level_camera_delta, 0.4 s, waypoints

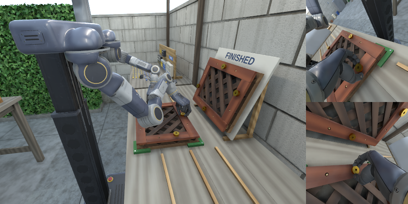R 167 467 797, 1 100 1, 89 0 -46, 19, tips 7 29 123, 25 61 125, 8 65 125, -10 40 58, -21 41 52. L -34 468 953, 0 100 0, 24 0 97, 37, tips 16 -21 124, 23 -73 126, 6 -73 125, -10 -40 66, -22 -39 60. Base. Camera 536, -2 43 90, 100 4 0

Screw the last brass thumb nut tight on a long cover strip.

R499500499500497500488t500499500i500501500m500501500r500501500l500500500 L499499500500465500499t500500500i500500500m499499500r500500499l500499499 B500500500
